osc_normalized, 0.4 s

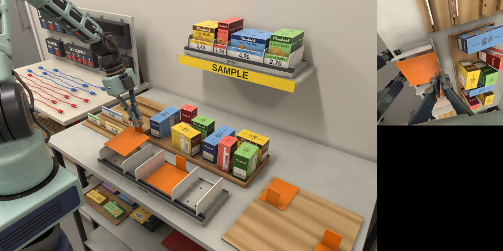R 459 116 153, 9 -31 -95, 100 0 9, 3. Base. Camera -111 -559 665, 67 52 -52, 61 -79 -1

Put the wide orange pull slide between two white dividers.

[0.003, 0.009, -0.155, -0.002, -0.023, 0.017, 1.00, 0.000, 0.000, 0.000]
